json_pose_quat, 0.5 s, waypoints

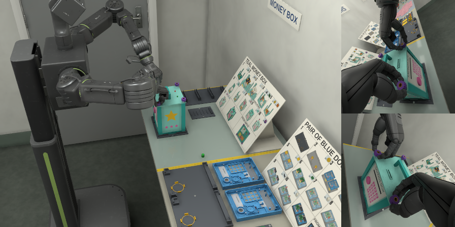R 413 -72 185, -1 -1 -100, 80 60 -2, 16, tips 12 24 104, 20 53 105, 6 51 105, -8 33 56, -18 33 50. L 412 68 186, -1 2 -100, -50 87 2, 14, tips 13 -26 104, 20 -53 105, 5 -52 105, -8 -34 55, -18 -33 50. Base. Camera 198 -1426 1092, 16 80 -58, 98 -21 -2
{"right": {"position": [0.413, -0.072, 0.185], "rotation": [0.004, -0.450, -0.893, 0.007], "gripper": 0.016, "thumb": [0.012, 0.024, 0.104], "index": [0.020, 0.053, 0.105], "middle": [0.006, 0.051, 0.105], "ring": [-0.008, 0.033, 0.056], "little": [-0.018, 0.033, 0.050]}, "left": {"position": [0.412, 0.068, 0.186], "rotation": [0.001, 0.257, -0.966, -0.008], "gripper": 0.014, "thumb": [0.013, -0.026, 0.104], "index": [0.020, -0.053, 0.105], "middle": [0.005, -0.052, 0.105], "ring": [-0.008, -0.034, 0.055], "little": [-0.018, -0.033, 0.050]}, "base": [0.000, 0.000, 0.000]}

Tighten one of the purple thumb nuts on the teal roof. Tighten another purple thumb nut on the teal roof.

{"right": {"position": [0.413, -0.071, 0.186], "rotation": [0.001, -0.733, -0.681, 0.004], "gripper": 0.000, "thumb": [0.016, 0.045, 0.098], "index": [0.019, 0.045, 0.102], "middle": [0.005, 0.043, 0.101], "ring": [-0.008, 0.033, 0.051], "little": [-0.018, 0.033, 0.046]}, "left": {"position": [0.413, 0.066, 0.187], "rotation": [0.001, -0.092, -0.996, -0.001], "gripper": 0.000, "thumb": [0.014, -0.043, 0.098], "index": [0.018, -0.040, 0.101], "middle": [0.005, -0.045, 0.102], "ring": [-0.008, -0.034, 0.051], "little": [-0.017, -0.033, 0.047]}}
